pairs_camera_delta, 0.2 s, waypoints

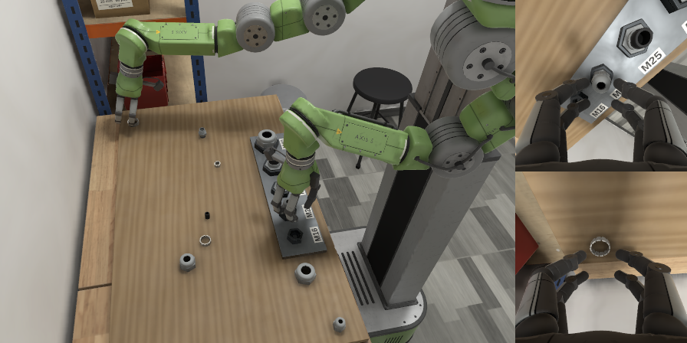R -388 -169 1241, -30 68 67, 12 72 -68, 42, tips 18 -28 146, 18 29 146, -18 29 146, -18 -28 146. L 87 82 981, 0 70 72, 65 -54 53, 34, tips 19 25 147, 18 -25 147, -18 -25 146, -18 25 147. Base. Camera 832, 1 -69 -72

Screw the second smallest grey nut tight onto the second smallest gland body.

R: position x=+0 y=+0 z=+0 grip=+1 thumb thumb_x=+0 thumb_y=-1 thumb_z=+0 index index_x=+0 index_y=+0 index_z=+0 middle middle_x=+0 middle_y=+0 middle_z=+0 ring ring_x=+0 ring_y=+0 ring_z=+0 | L: position x=+3 y=-2 z=+5 rotation rx=+0.7 ry=-15.2 rz=-15.2 thumb thumb_x=+0 thumb_y=+0 thumb_z=+0 index index_x=+0 index_y=+0 index_z=+0 middle middle_x=+0 middle_y=+0 middle_z=+0 ring ring_x=+0 ring_y=+0 ring_z=+0 | base forward=+0 left=+0 turn_left=+0.0
